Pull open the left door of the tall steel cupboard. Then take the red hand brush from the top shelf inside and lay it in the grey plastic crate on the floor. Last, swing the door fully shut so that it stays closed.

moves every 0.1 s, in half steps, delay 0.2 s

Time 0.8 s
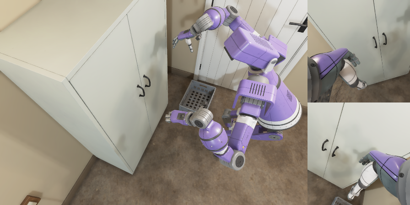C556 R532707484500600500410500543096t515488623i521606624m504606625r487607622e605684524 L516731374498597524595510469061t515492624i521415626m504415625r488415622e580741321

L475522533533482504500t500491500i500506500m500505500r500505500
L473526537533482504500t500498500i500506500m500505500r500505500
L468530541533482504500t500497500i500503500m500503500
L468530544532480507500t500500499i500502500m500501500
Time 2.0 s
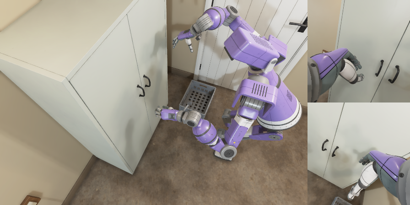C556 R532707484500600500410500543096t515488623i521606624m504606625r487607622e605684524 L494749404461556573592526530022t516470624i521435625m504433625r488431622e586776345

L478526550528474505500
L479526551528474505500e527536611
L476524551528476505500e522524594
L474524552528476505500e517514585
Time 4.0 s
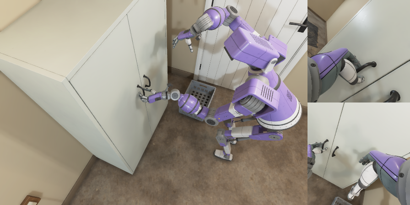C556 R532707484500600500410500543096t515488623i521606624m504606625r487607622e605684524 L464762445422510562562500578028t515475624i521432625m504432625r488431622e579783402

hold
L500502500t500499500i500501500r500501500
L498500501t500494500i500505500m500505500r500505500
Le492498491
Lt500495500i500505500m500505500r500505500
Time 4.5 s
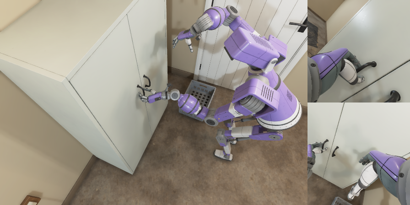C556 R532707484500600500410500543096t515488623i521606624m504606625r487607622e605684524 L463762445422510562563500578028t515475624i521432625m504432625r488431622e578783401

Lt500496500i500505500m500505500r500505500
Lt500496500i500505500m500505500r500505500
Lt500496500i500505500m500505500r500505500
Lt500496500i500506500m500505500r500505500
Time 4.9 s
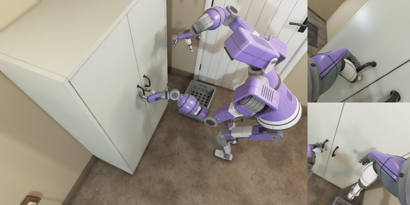C556 R532707484500600500410500543096t515488623i521606624m504606625r487607622e605684525 L463762445422510562563500578015t515468624i521438626m504438625r488438622e577783400

Lt500496500i500506500m500505500r500505500
Lt500496500i500506500m500505500r500505500
Lt500495500i500505500m500505500r500505500
Lt500495500m500504500r500504500
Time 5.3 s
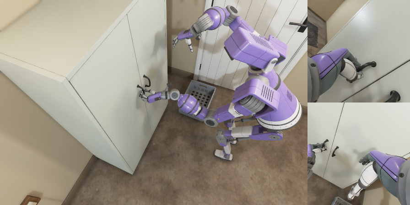C556 R532707484500600500410500543096t515488623i521606624m504606625r487607622e605684525 L463762445422510562563500578003t515463624i521445626m504445625r488444622e577783400

Lt500495500
Lt501486495i499510496m500503498r500506500
Lt504472485i498519491m501507495r501505498
Lt506461476i498525487m501510494r501507496
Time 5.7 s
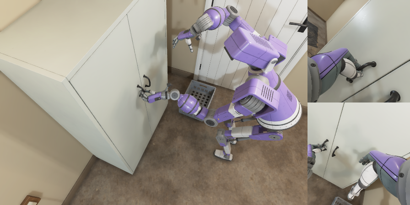C556 R532707484500600500410500543096t515488623i521606624m504606625r487607622e605684525 L463762445422510562563500578000t515461625i521447626m504449625r487448622e577783400

L502500499t506463477r502508496
L508500493500502500500t506465479r501506497
L514500488i498524487r501505498
L525500479500506500500r501506497
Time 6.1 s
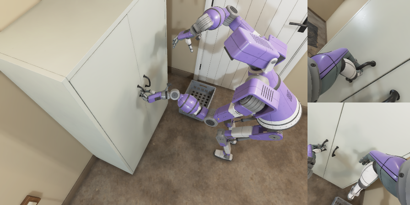C556 R532707484500600500410500543096t515488623i521606624m504606625r487607622e605684525 L463762445422510562563500578000t515457623i521450625m505452623r488450621e577783400

L538502469502508499500
L551500457502512499500e530522427
L560500447499514498500e532520408
L564502438499516498500e537512391
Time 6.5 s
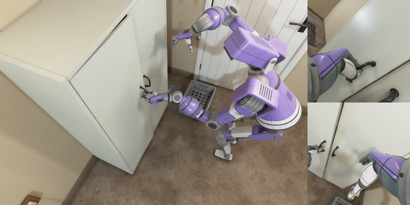C556 R532708484500600500410500543096t515488623i521606624m504606625r487607622e605684525 L469762442426509566566500575000t515457623i521450625m506453623r488450622e580785395

L565502433500518500500
L562502427500520500500
L560502424500522500500t506466480
L555500422500520500500e542462368
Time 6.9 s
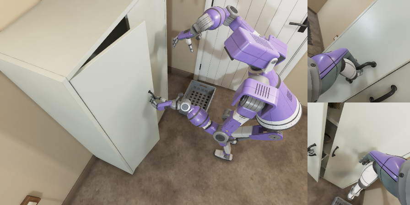C556 R533707484500600500410500543096t515488623i521606624m504606625r487607622e605684525 L483762430434509575575500566000t515457623i521450625m506453623r488451621e588788375

L553500419499520498500
L548502415499520498500
L542502416500518500500
L538500414500518500500
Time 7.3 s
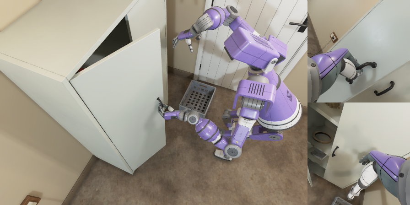C556 R533707484500600500410500543096t515488623i521606624m504606625r487607622e605684525 L495762414445510583584500555000t515456623i521450625m506453623r488451621e598781348

L534500411502518499500
L531500409502516499500r500504498
L525500412499514498500
L520500410499514498500
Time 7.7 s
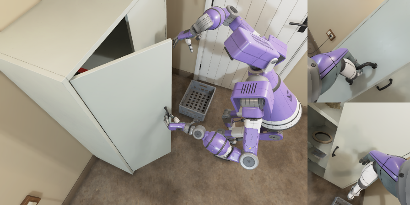C556 R532707484500600500410500543096t515488623i521606624m504606625r487607622e605684525 L504762396457509590590500544000t515456623i521450625m506453623r488452621e609766327

L517500409500514500500
L512500408500512500500r501505498
L507500408500510500500t506467481i498525486e505438476
L503500408500508500500e503454485
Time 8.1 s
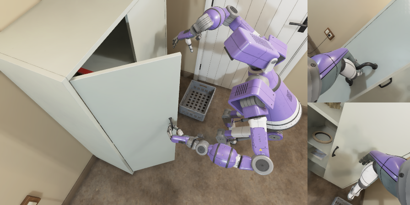C556 R532707484500600500410500543096t515488623i521606624m504606625r487607622e605684525 L509762376466510593594500535000t515456623i521450625m506453623r487452621e616747315

L497500407500508500500
L494500405
L489500409500502500500
L484500408t506468481
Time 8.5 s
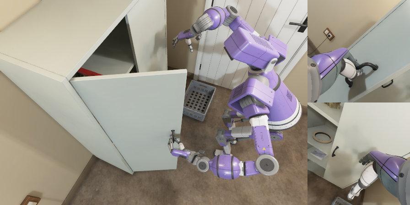C556 R532707484500600500410500543096t515488623i521606624m504606625r487607622e605684524 L509762357472510595596500528000t515455623i521450625m506453623r487453621e616735311

L480500410i497526486
L479500415500498500500r501505498
L477500423500496500500t506469482
L480500438500494500500i496527485
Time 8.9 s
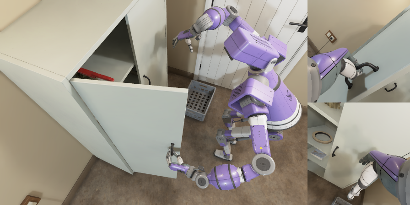C556 R532707484500600500410500543096t515488623i521606624m504606625r487607622e605684525 L506762340473510596596500528000t515455622i521449626m506452623r487453621e610731310

L485500451500494500500
L490500467500494500500i496527485
L495500475r502505497
hold
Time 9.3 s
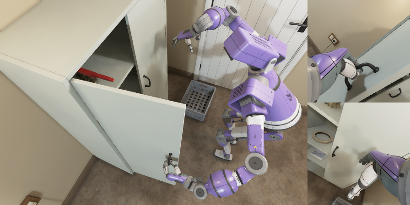C556 R532707484500600500410500543096t515488623i521606624m504606625r487607622e605684525 L501762326470510595595500530000t515454622i522449626m506452623r487453621e602731311

Lt506470483
L504500495r500504498
Lr500503498
Lt504477488i497522489m500506497r500502499
Lt501492497i499508497m500502499r501501499
L506500494t500501500i500499500m500499500r501500500
Li500499500m500499500r500499500
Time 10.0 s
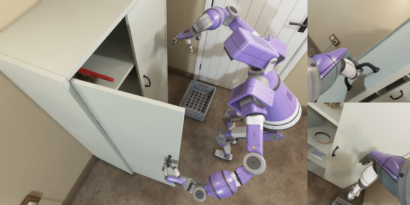C556 R532707484500600500410500543096t515488623i521606624m504606625r487607622e605684524 L500762324470510595595500531000t515454622i522449626m506452623r488453621e600731311

L505500493t499501500i500499500m500498500r500499500
Lt499502500i500500499m500498500r500499499
Lt499506500i500493500m500493500r500495499
L502500496t499514501i500486499m500487501r500482501
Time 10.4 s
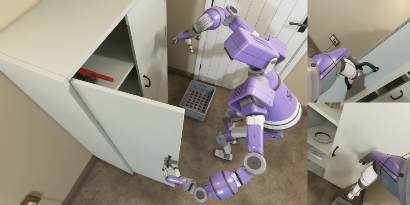C556 R532707484500600500410500543096t515488623i521606624m504606625r487607622e605684524 L500762323469510595595500531000t516456623i522444627m506450624r488450622e601731311

L503500494t499520502i499481498m499483502r500479500
L505500488t499520501i499485498m499481501r501483499
L509498479t500517501i499492500m499487501r500489499
L514496460t500508500i499498501r500495500
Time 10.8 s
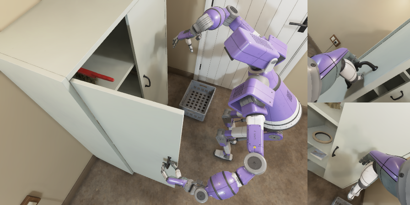C556 R532707484500600500410500543096t515488623i521606624m504606625r487607622e605684524 L501762322469510595595500531023t515471624i522429625m505435625r488431622e601731311

L519494445m499497500
L535490445497498506500i500501500
L554484457495494515500t500499500
L575478487493492525500
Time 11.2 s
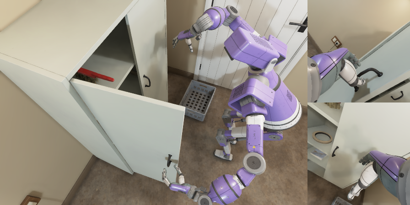C556 R532707484500600500410500543096t515488623i521606624m504606625r487607622e605684524 L505761313468510594595501532042t515482624i521425626m504425625r488424622e600730311

L591470517495492531500
L591466542494492534500
L584464558495492535500
L569462571495492535500
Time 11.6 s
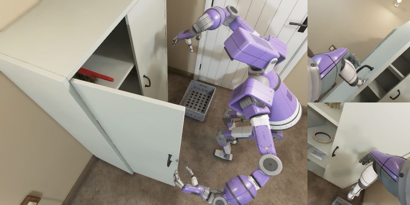C556 R532707484500600500410500543096t515488623i521606624m504606625r487607622e605684524 L521755312461508592591520537042t515481624i521425625m504425625r488424622e617733310

L557460583492490535500
L538458594490488536500
L514458596489488534500
L486458596487488530500
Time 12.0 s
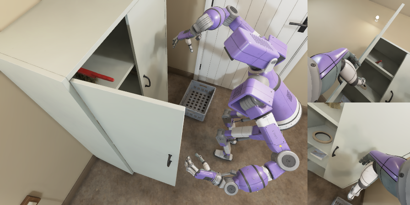C556 R532707484500600500410500543096t515488623i521606624m504606625r487607622e605684524 L534747328453503588580544542042t515481624i521425625m504425625r488424622e641740317

L463460593487488526500e483570531
L448462585486488524500
L438462582485486522500
L431464577485486518500
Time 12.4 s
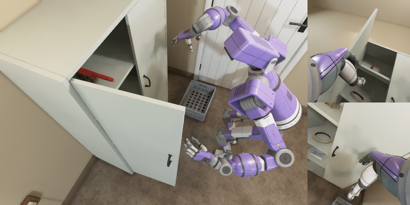C556 R532707484500600500410500543096t515488623i521606624m504606625r487607622e605684524 L531739346445500584566562543042t515481624i521425625m504425625r488424622e644753325

L425464573484486516500
L421464566482486517500
L420464562482484517500
L418462561481482515500
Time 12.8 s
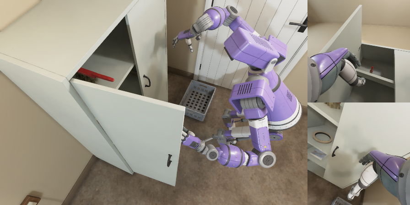C556 R532707484500600500410500543096t515488623i521606624m504606625r487607622e605684524 L514730364436501577550577541042t515481624i521425625m504425625r488424622e629766329

L418460559480484514500
L418458559479482516500
L415456556478482517500
L418454554477480516500
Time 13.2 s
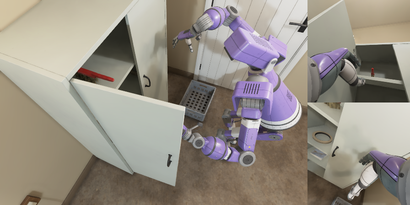C556 R533707484500600500410500543096t515488623i521606624m504606625r487607622e605684524 L496721376427503568535587534042t515481624i521425625m504425625r488424622e607772333

L419450551475480517500
L418450550474480515500
L415448549473478513500
L417450548474478510500
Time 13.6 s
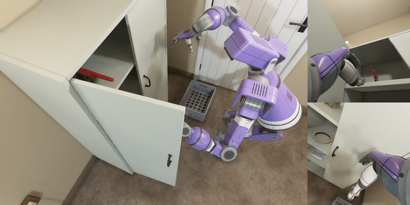C556 R533707484500600500410500543096t515488623i521606624m504606625r487607622e605684524 L479711387418503557519596522042t515481624i521425625m504425625r488424622e584772341

L418450545473478509500
L424456541476480507500
L432460534481482504500
L451476523487488501500
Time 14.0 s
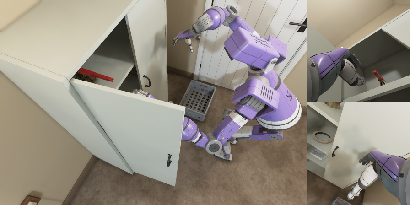C556 R532707484500600500410500543096t515488623i521606624m504606625r487607622e605684524 L461700397409506542509599505042t515481624i521425625m504425625r488424622e564763349

L471486514490492499500e477468504
L485496506e490482499
L494500501e497494499
hold
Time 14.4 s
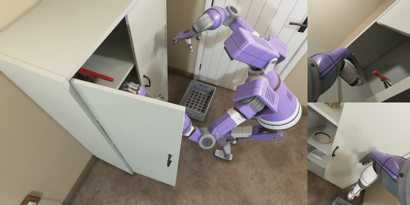C556 R532707484500600500410500543096t515488623i521606624m504606625r487607622e605684524 L452694401406508533508600497042t515481624i521425625m504425625r488424622e554754354

hold
L491502512
L479502528
L462504547
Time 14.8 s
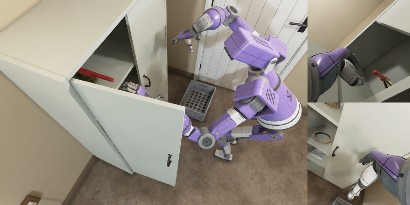C556 R532707484500600500410500543096t515488623i521606624m504606625r487607622e605684524 L451695401406509534508600497042t515481624i521425625m504425625r488424622e554754354

L451502558
L439502558
L433500552
L433500541
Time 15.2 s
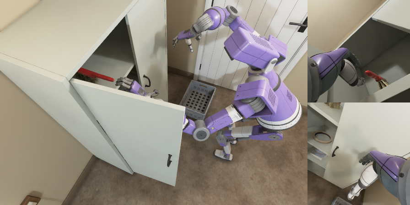C556 R532707484500600500410500543096t515488623i521606624m504606625r487607622e605684524 L444695410406509534508600497042t515481624i521425625m504425625r488424622e549753365

L440500532
L453502522
L464500518
L476500511
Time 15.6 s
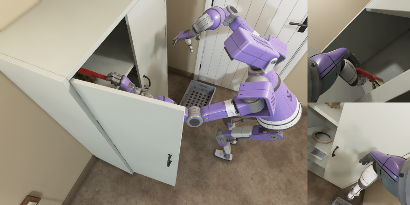C556 R532707484500600500410500543096t515488623i521606624m504606625r487607622e605684524 L429695420406509534508600497042t515481624i521425625m504425625r488424622e542745383

L487500505
L494502501
L498500501
hold
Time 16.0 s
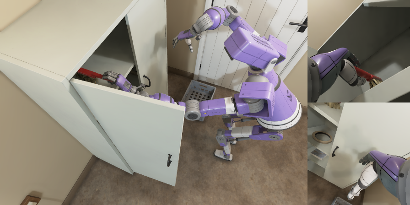C556 R532707484500600500410500543096t515488623i521606624m504606625r487607622e605684524 L425695422406509534508600497042t515481624i521425625m504425625r488424622e539739391

hold
Rt500502501i500498501m500497500r500497500 L499500498t500497500i500503500m500502500r500503500
Rt500508501i500492501m500492500r500492500 L496500498t500495500i500505500m500505500r500505500
Rt500511501i500489501m500488500r500488500 Li500505500r500505500
Rt500507500i500494500m500495500r500495500 L502500499t500496500i500505500m500505500r500505500
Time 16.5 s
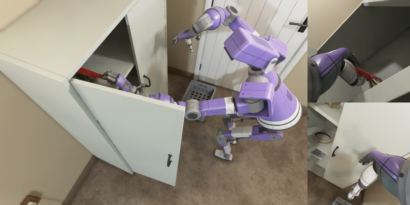C556 R532707484500600500410500543096t515488623i521605624m504606625r487606622e605684524 L424695422406509534508600497041t515481624i521425625m504425625r488425622e539739391

Rt500505500i500496500m500495500r500495500 Lt500496500i500505500m500505500r500505500
Rt500504501m500498500 Lt500496500i500505500m500505500r500505500
Rt500511501i500494501m500496500 Lt500496500i500505500m500505500r500505500
Rt500502500i500499500m500499500 Lt500496500i500505500m500505500r500505500
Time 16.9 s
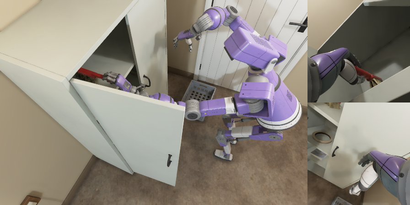C556 R532707484500600500410500543081t515499624i521595625m504596625r488596622e605684524 L424695422406509534508600497028t515475624i521433626m504432625r488432622e539739391

Rt500505500i500498500m500499500 Lt500495500i500501500m500505500r500505500
Rt500495499i500502499 Lt500495500m500499500r500505500
Lt499500500i500502500m500501500r500505500
Lt501486496i499512497m500506498
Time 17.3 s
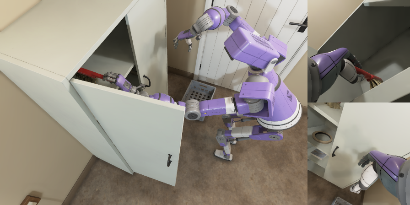C556 R533707484500600500410500543073t515505625i521592626m504594625r488594622e605684524 L424695422406509534508600497020t515471625i521436626m504436626r488438622e539738391

Rt500498500 Lt503472488i499521492m501512495
Lt505461480i499526489m501514494
hold
L500500500m500514494r500501500
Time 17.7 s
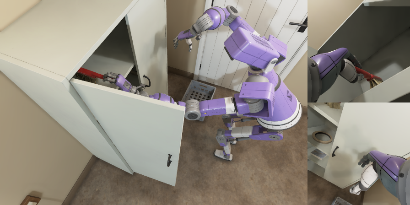C556 R533707484500600500410500543078t515501624i521593625m504593625r488594622e605684524 L424695422406509534508600497016t515468624i521437626m504437625r488442622e539739391

L502490499i498526489
L505476497
L509454495
L516438491
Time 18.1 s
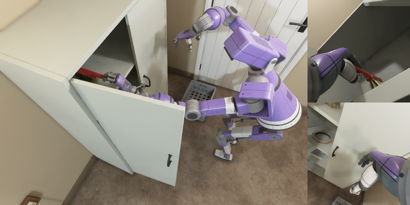C556 R532707484500600500410500543078t515500624i521594625m504593625r488594622e605684524 L424695422406509534508600497016t516467624i521437626m504437625r488443622e539738391

L531434482501506502500t503465482i503528487
L548442475502512503500
L570462465503520505500t501467484i502531487
L589480458504524507500
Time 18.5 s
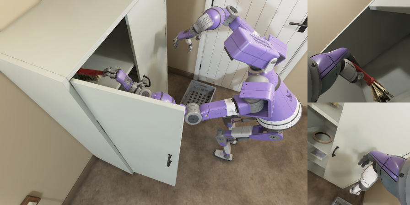C556 R532707484500600500410500543078t515500624i521594625m504593625r488594622e605684524 L429682419407509536508600497015t517465623i519435626m503436626r488443622e538735382

L599494455505526509500i498529487m501517492
L603502455508526509500
L603508459508526509500
R501502502 L602514460505526509500
